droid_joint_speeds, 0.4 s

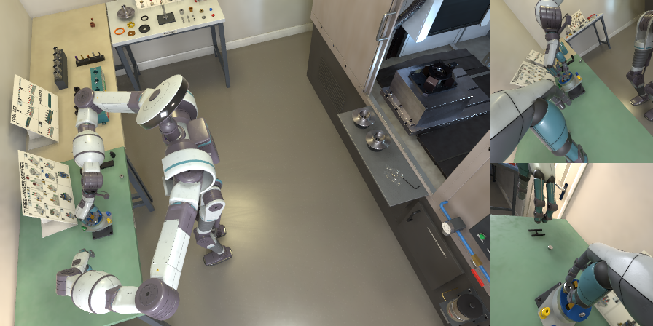R joints 85 35 -99 122 40 -64 69, 536 58 157, -1 1 -100, 86 51 0, 5, tips 12 39 154, 31 74 156, 9 56 88. L joints 110 70 -121 106 126 -51 -70, 543 328 194, 1 0 -100, -7 100 0, 108, tips 22 6 153, 30 -122 155, 6 -122 155. Torso joints 569. Base. Camera -76 993 1805, -11 -52 -84, -96 28 -5

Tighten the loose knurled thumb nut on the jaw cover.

[0.00, 0.00, 0.00, 0.00, 0.00, 0.00, 0.00, 1.00, 0.006, -0.014, 0.002, -0.010, 0.016, 0.003, 0.000, 0.000, 0.000, 0.00, 0.00, 0.00, 0.00, 0.00, 0.00, 0.00, 0.10, 0.000, 0.000, 0.000, 0.000, 0.000, 0.000, 0.000, 0.000, 0.000, 0.000, 0.000, 0.000, 0.000]
